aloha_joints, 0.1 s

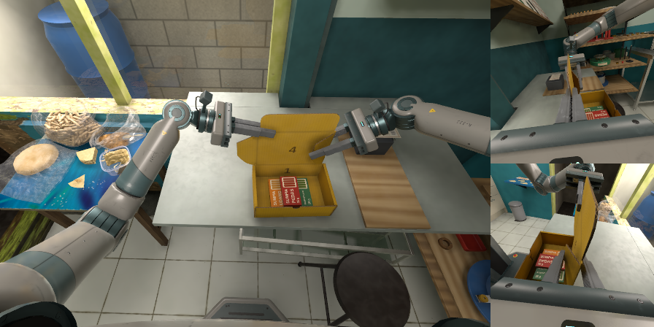R joints 70 55 -90 90 -41 53 94, 596 -190 161, -5 84 -55, 100 5 0, 38. L joints 32 18 -29 99 -90 66 130, 597 -55 231, 5 -96 -26, -100 -5 0, 3. Torso joints 837. Base. Head 2 53. Camera 130 1 704, 60 2 -80, 3 -100 0
[0.559, 0.309, -0.500, 1.732, -1.577, 1.160, 2.268, 0.02, 1.218, 0.957, -1.572, 1.564, -0.718, 0.928, 1.633, 0.30, 0.837, 0.000, 0.000, 0.000, 0.033, 0.927]

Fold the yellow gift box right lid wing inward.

[0.560, 0.309, -0.501, 1.728, -1.572, 1.166, 2.262, 0.00, 1.216, 0.958, -1.570, 1.561, -0.717, 0.926, 1.630, 0.11, 0.837, 0.000, 0.000, 0.000, 0.035, 0.924]
